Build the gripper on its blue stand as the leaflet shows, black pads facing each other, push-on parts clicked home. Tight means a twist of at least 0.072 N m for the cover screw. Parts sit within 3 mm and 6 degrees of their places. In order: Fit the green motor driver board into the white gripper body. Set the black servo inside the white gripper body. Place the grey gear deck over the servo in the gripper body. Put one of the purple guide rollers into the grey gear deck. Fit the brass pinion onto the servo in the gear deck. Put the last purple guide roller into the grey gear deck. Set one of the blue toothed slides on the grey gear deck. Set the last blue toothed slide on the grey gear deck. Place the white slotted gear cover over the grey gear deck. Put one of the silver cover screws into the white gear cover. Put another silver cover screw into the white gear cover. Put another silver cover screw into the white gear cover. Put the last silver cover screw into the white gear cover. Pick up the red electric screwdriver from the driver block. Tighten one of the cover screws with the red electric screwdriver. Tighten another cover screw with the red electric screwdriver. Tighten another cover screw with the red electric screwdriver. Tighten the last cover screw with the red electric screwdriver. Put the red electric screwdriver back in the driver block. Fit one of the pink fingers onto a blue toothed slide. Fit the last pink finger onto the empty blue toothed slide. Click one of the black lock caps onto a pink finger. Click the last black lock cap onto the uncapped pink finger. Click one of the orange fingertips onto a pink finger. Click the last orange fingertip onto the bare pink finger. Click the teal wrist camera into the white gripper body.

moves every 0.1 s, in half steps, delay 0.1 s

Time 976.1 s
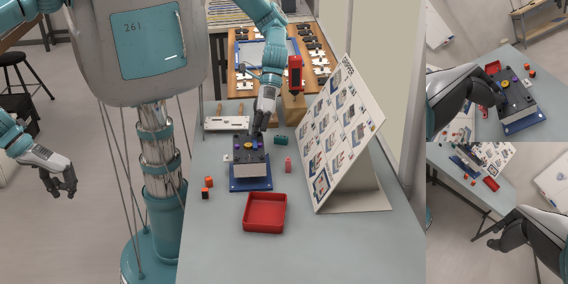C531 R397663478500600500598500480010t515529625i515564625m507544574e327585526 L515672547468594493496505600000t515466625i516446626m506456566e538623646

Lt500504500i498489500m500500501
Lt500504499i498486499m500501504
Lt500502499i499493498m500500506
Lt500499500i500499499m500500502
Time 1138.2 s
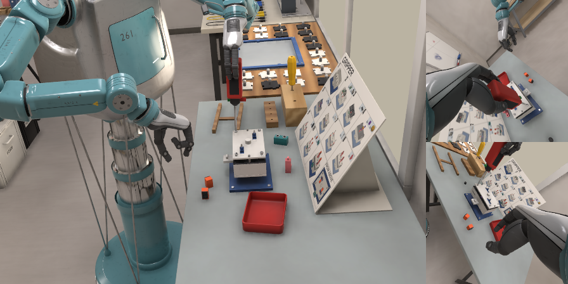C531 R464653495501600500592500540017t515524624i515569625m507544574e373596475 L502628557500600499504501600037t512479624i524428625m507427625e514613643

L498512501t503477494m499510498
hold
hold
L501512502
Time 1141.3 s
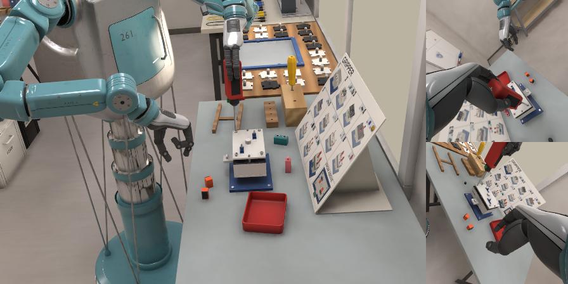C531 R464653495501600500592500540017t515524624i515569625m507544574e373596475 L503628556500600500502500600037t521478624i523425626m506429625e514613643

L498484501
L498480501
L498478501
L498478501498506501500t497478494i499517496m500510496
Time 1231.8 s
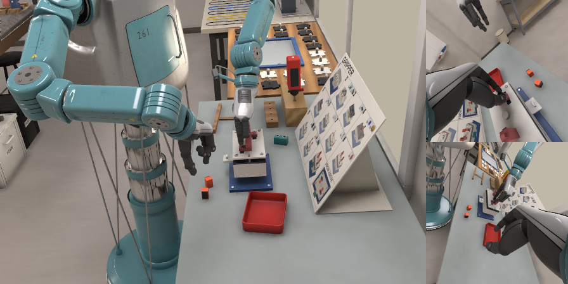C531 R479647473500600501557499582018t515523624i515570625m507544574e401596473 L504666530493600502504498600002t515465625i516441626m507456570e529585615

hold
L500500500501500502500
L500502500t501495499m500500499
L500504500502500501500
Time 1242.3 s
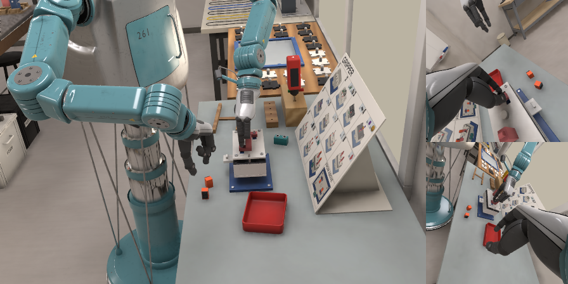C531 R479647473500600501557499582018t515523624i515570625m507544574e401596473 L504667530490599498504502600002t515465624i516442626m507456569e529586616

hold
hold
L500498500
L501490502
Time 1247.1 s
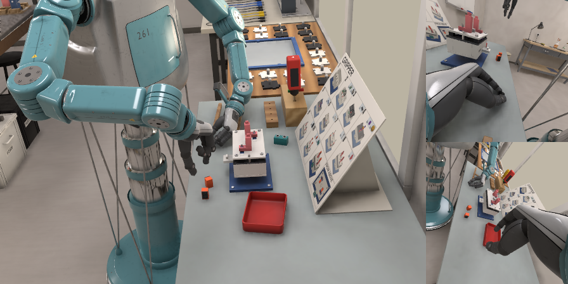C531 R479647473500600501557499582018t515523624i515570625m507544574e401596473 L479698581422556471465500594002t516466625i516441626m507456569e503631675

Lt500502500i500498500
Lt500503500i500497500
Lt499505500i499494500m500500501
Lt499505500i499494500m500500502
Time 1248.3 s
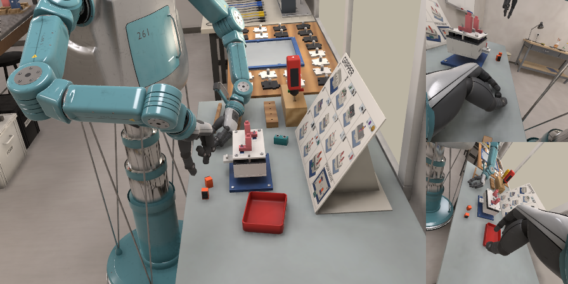C531 R479647473500600501557499582018t515523624i515570625m507544574e401596473 L479698581422556471465500594009t516469624i515435625m506457572e503631675

R499508523499494496500t500504500i500495500 L500480500i500501500m500500498
R498516547496488493500 L500462500499500498500t500499500i500502500e525474513
R496526570493484490500t500501500i500499500 L507452502500502494500t499502500i499500500m500500502
R496532589492480488500t500504499i500495499m500500498 L518446505503504489500
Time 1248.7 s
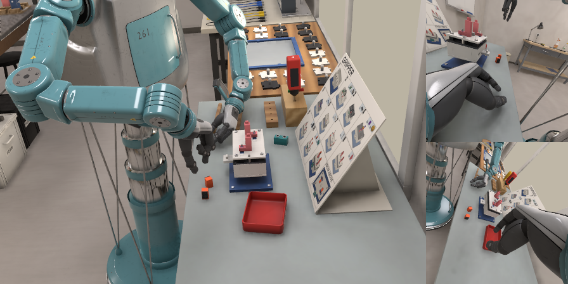C531 R479649480504600498552499585013t515527624i515566625m507544574e398597474 L479693581423557471465501594007t516468624i516437625m506457570e508626677

R493536600493478485500t500499500i500499500m500500501 L535438510507506483500
R493536605495476485500t500502500i500496499m499500500 L549428516509508476500m500500502
R493536607495474483500t500499501i500502501m500500501 L561422521510510472500m500500502
R495536606495474483500t500501500i500498500 L567420521510510472500e560388505
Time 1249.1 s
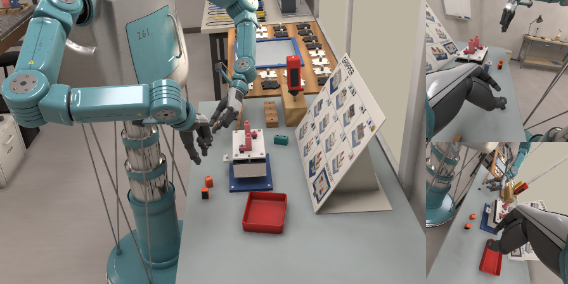C531 R479657501515599494537500593010t515528624i515563625m506543574e395602476 L488679584432569478470501595009t515470624i515436625m506457573e521607679

R493536607495476483500t500504499i500496499m500500497 L570420522510510470500
R495536606497476482500t500501500i500501500m500500501e510530514 L572422522510510470500
R495536606499476482500e516532518 L572422522510510470500
R493536607499474484500t500498501m500500502 L572422522510510470500
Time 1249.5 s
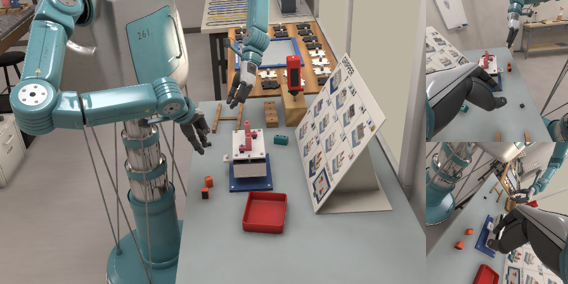C531 R479665524529596494519500598008t515530624i515563625m506543573e398609479 L504663589448584487477501597009t515470624i515436625m506457574e527588684

R493536607499474484500 L570424522509510468500
R494538604499476482500 L570426524507510469500
R494538604500476481500 L570424524507510469500
R494538604501476483500 L570424522507510469500
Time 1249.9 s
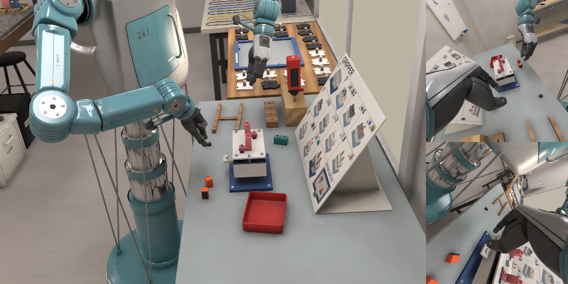C531 R478672547541591500501500600011t515528624i515565625m507543574e403619486 L520647594469595494483501599009t515470624i515436625m506457574e524579690

R494540602501476483500 L565430522506510471500
R495542600503476482500 L561436521504510474500
R495542592504476484500 L551444518503508476500
R495538579504480484500 L545454516502506480500
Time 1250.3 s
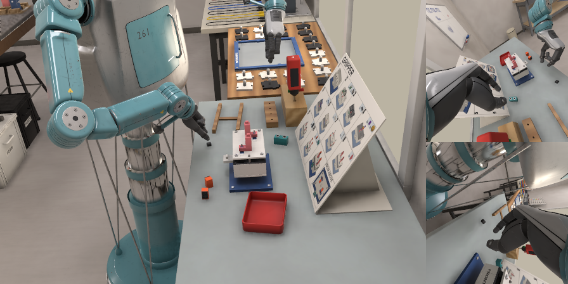C531 R478681569552585509483500599011t515528624i515565625m507543574e408629496 L534632599489599499491500600009t515470624i515436625m506457574e523574693

R496536562503484489500 L533464511502504485500
R497536545501488491500 L521474508503504489500
R499536523503492495500 L511486503
R500532506501496498500
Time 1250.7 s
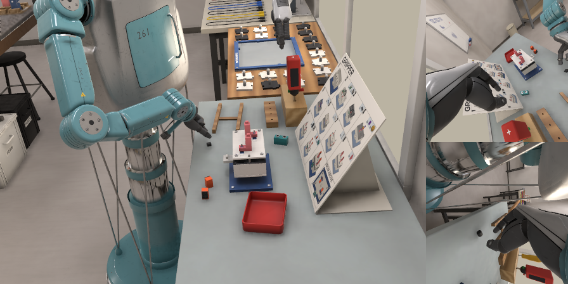C531 R478689582557580517472500596011t515528624i515565625m507543574e411634502 L541625601500600500494500600009t515470624i515436625m506457574e522573694

R500518500
hold
R500500500
hold
hold
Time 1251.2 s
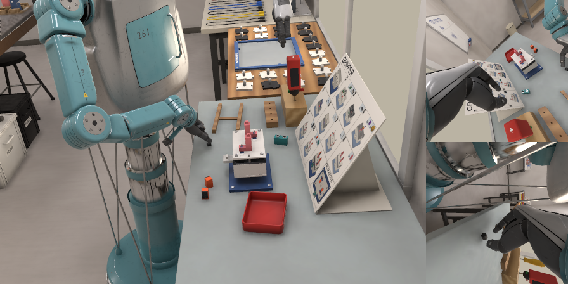C531 R478692582557580517471500596011t515528624i515565625m507543574e411634503 L541625601500600500494500600009t515470624i515436625m506457574e522573694

R501506496
R501512491500498500500
R500520492
R499524496
R498520501
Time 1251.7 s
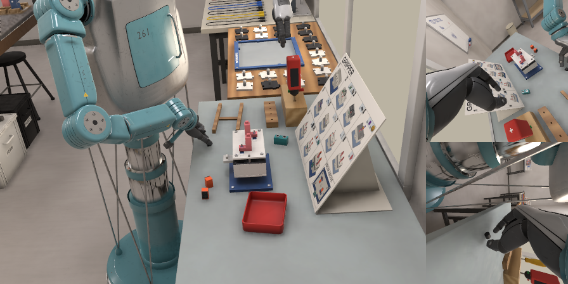C531 R478695581557580518470500595011t515528624i515565625m507543574e412634502 L541625601500600500494500600009t515470624i515436625m506457574e522573694

R500512500
R500506500
hold
hold
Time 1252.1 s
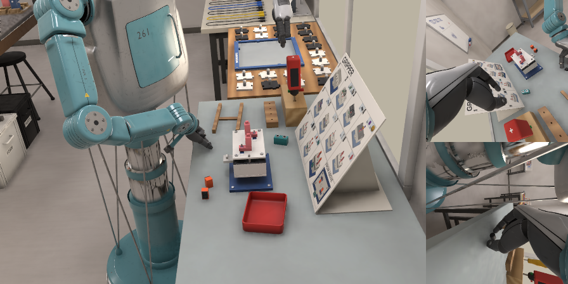C531 R478698581557580518470500595011t515528624i515565625m507543574e412634503 L541625601500600500494500600009t515470624i515436625m506457574e522573693

Rt500506500i500495500
hold
Rt500506500i500494500
Rt501505500i501494500
Rt501505500i501493500
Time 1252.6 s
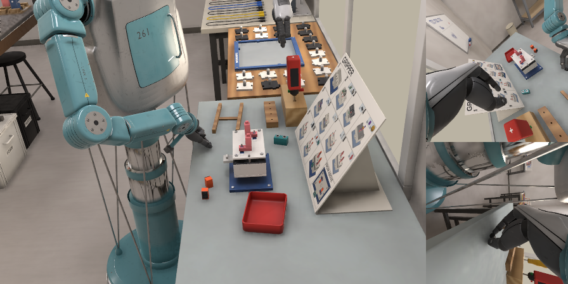C531 R478697581557580518470500595003t515534625i515561626m507543574e412634503 L541625601500600500494500600009t515470624i515436625m506457574e522573694

Rt500501499i500495499
Rt500503499i501495498m500500498
Rm500500497
Rt501504499m500500497
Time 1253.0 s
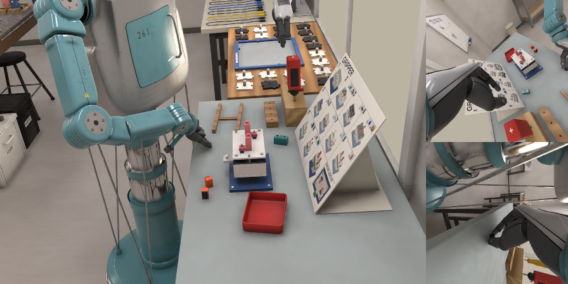C531 R478697581557580518470500595002t515534625i516559626m507544573e412634503 L541625601500600500494500600009t515470624i515436625m506457574e522573694

Rm500500497
hold
hold
R502492499
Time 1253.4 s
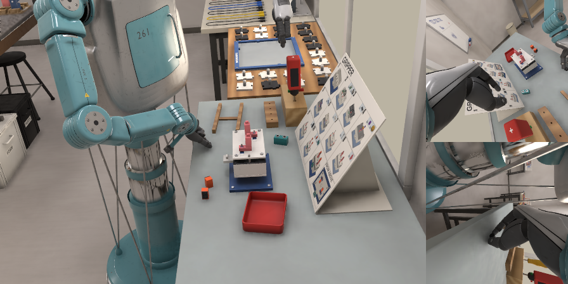C531 R478697581557580518470500595002t515534625i516559626m507544570e412634503 L541625601500600500494500600009t515470624i515436625m506457574e522573694

R502482499
R500476500498502501500
R500478500499504504500
R501486502497512511500
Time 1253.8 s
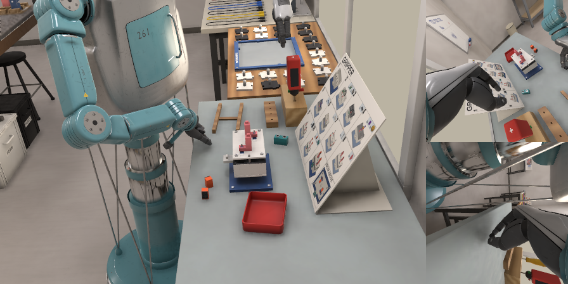C531 R478693581556581517472500596002t515534625i516559626m507544570e412634502 L541625601500600500494500600009t515470624i515436625m506457574e522573693

R503494503495518518500
R504496505494524523500
R503498503495526525500
R502498501498528526500
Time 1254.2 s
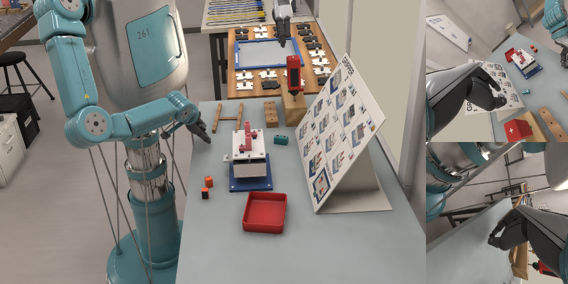C531 R478693581545589506487500599002t515534625i516559626m507544570e412636506 L541625601500600500494500600009t515470624i515436625m506457574e522573694

R504498501498528528500
R504498501498526528500
R504498501500526527500
R504498501502528527500
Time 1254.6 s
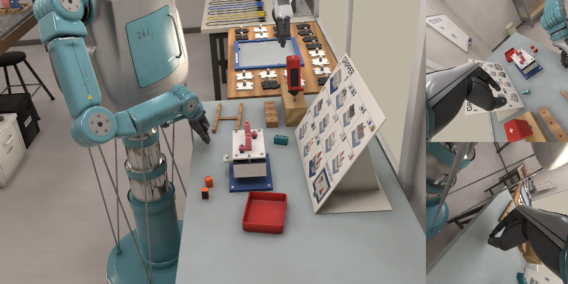C531 R478693581526597498508500600002t515534625i516559626m507544570e414638510 L541625601500600500494500600009t515470624i515436625m506457574e522573694

R504498499502528527500
R504498499504526526500
R504500499506526525500
R504500499508528525500
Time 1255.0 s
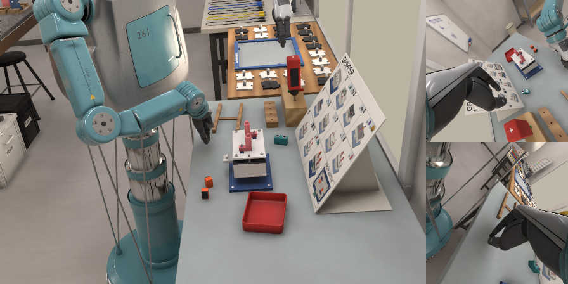C531 R478692580509600498525500597002t515534625i516559626m507544570e415639513 L541625601500600500494500600009t515470624i515436625m506457574e522573694

R504498499508528527500
R503500497510526526500
R506500498511526524500
R503500497511528524500
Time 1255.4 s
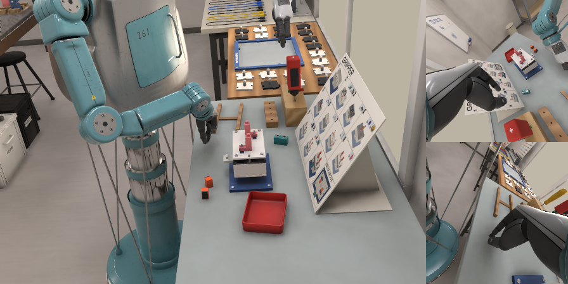C531 R478692580488599507547500588002t515534625i516559626m507544570e416640515 L541625601500600500494500600009t515470624i515436625m506457574e522573694

R503500497513528523500
R503502495515526522500
R503502495515526521500
R503500495517528520500
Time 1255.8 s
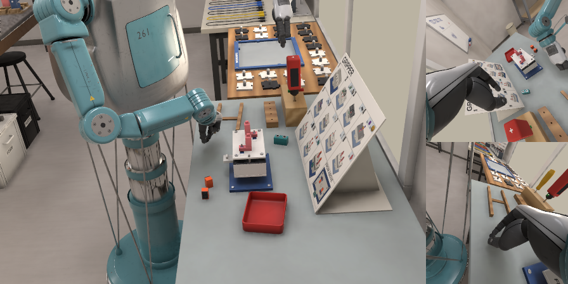C531 R479692580474594521563500577002t515534625i516559626m507544570e415641517 L541625601500600500494500600009t515470624i515436625m506457574e522573694

R501502496519528519500
R501502496519526519500
R503502495520526519500
R500502494520528517500
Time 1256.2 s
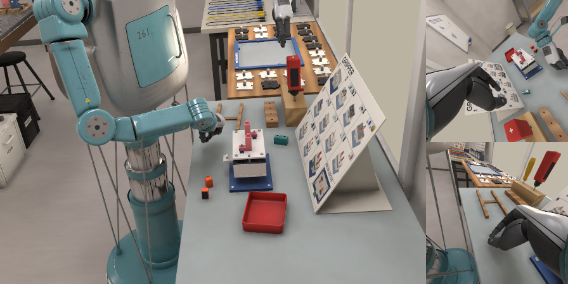C531 R479692580467585541578500563002t515534625i516559626m507544570e411642518 L541625601500600500494500600009t515470624i515436625m506457574e522573694

R500502494522528516500
R499504496523526514500 L500500500
R499504496523526514500
R498504494522526512500
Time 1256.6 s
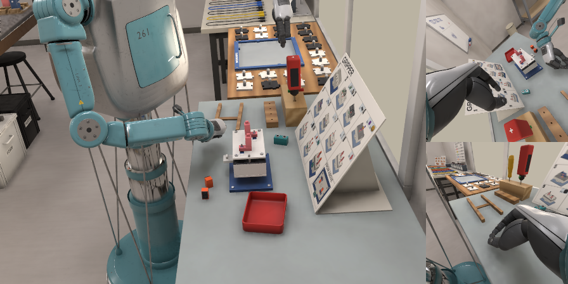C531 R479692580469573561589500546002t515534625i516559626m507544570e406644519 L541625601500600500494500600009t515470624i515436625m506457574e522573694

R498504494520526511500
R499504496517522507500
R499504498516516505500
R500510500511510503500
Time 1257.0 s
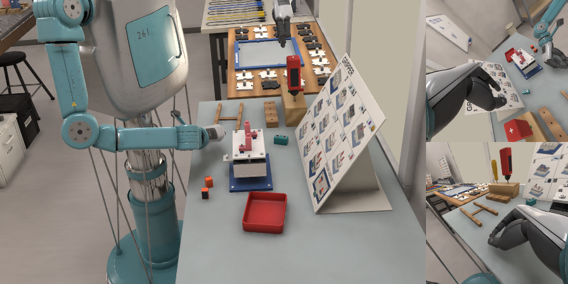C531 R479693579476562574595500531002t515534625i516559626m507544570e400645521 L541625601500600500494500600009t515470624i515436625m506457574e522573694

R498518501505506503500
hold
R500504500
hold
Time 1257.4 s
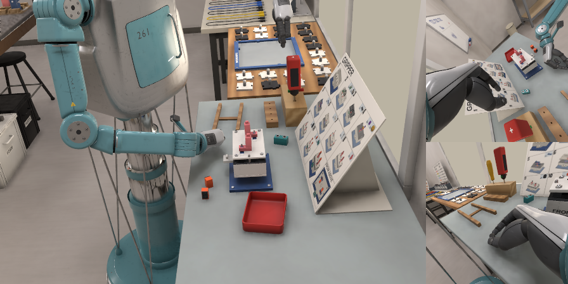C531 R478695579477560577596500529002t515534625i516559626m507544570e400645523 L541625601500600500494500600009t515470624i515436625m506457574e522573694

hold
R501502502494500500500
R501504502488500502500
R501506502490500503500
R500510500
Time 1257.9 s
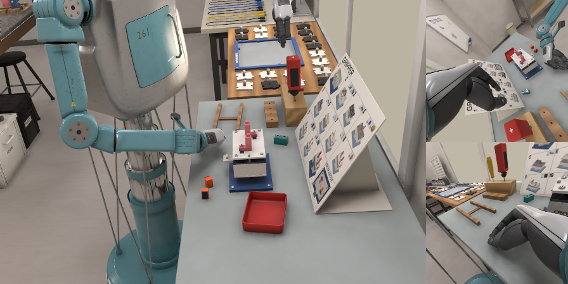C531 R478696579476564573596503529002t515534625i516559626m507544570e400645522 L541625601500600500494500600009t515470624i515436625m506457574e522573693

R500510500
R500508500
hold
R500502500
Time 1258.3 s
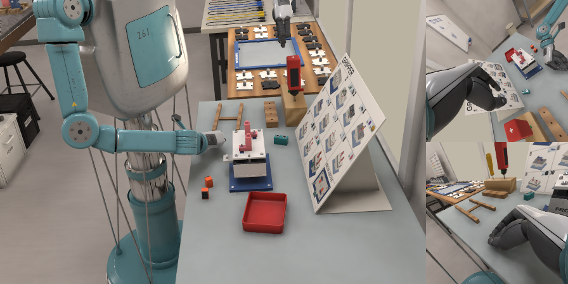C531 R478697579476564573596503529002t515534625i516559626m507544570e401645523 L541625601500600500494500600009t515470624i515436625m506457574e522573693

R500502500
hold
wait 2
Rt499503499i500498499m500500499
Rt500501500i500499500m500500499
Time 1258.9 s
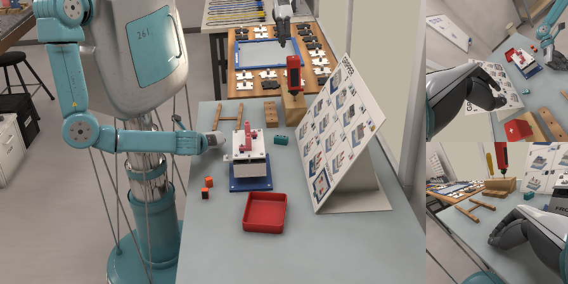C531 R478698579476564573596503529002t515534625i516559626m507544570e401645523 L541625601500600500494500600009t515470624i515436625m506457574e522573693

Rt500499500i500501500m500500501
Ri500501500m500500501
Rt500498500i500502500
Rt500497500i499503500
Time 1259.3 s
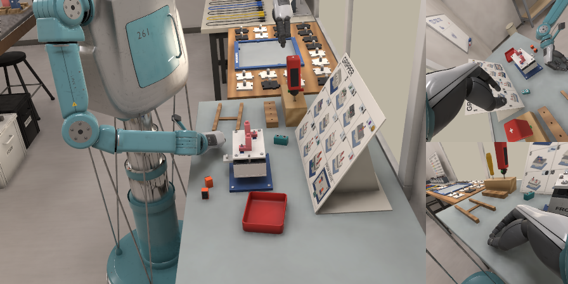C531 R478698579476564573596503529004t515533625i516560626m507544570e401645523 L541625601500600500494500600009t515470624i515436625m506457574e522573693

Rt500496500i499505500
hold
Ri500504500
Ri500503500
